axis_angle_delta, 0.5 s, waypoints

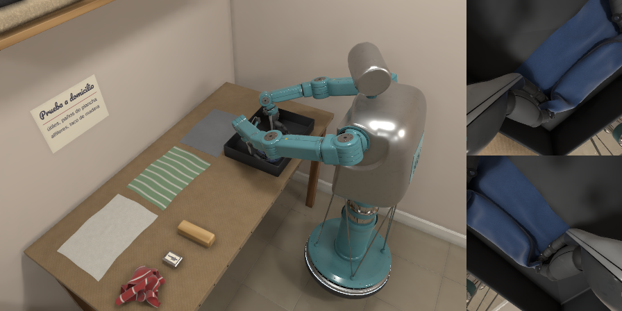R 459 -101 838, -94 0 -35, 35 0 -94, 0, tips 15 42 124, 21 56 125, 4 51 123. L 459 108 838, -94 0 -34, -34 0 94, 0, tips 16 -39 124, 21 -55 125, 4 -52 125. Base. Camera -125 1207 2006, 43 -60 -68, -84 -54 -6

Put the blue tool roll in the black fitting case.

right position: 0.5 0.0 0.9; rotation: 0.01 -1.00 0.00 5.8; thumb: 0.1 0.8 -0.3; index: -0.1 -0.7 -0.2; middle: 0.0 0.2 0.0
left position: 0.5 0.0 0.8; rotation: -0.02 -1.00 -0.01 6.1; thumb: 0.0 -1.0 -0.3; index: -0.1 0.6 -0.2; middle: 0.0 0.1 -0.1
base: 0.0 0.0 0.0
